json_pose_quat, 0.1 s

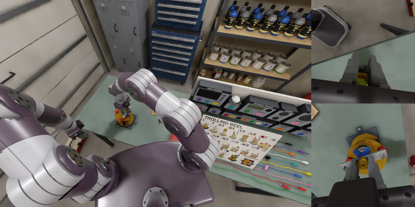R 442 100 197, 1 0 -100, -76 64 0, 22. L 304 341 240, 0 0 -100, 87 50 0, 22. Base. Camera 10 -13 892, 53 -12 -84, -22 -98 0
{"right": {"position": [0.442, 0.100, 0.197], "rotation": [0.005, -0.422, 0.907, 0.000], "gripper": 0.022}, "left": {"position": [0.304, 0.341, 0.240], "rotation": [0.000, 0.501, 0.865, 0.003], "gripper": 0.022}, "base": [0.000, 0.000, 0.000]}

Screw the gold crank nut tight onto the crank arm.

{"right": {"position": [0.442, 0.100, 0.196], "rotation": [0.004, -0.514, 0.858, 0.000], "gripper": 0.037}, "left": {"position": [0.305, 0.341, 0.240]}}
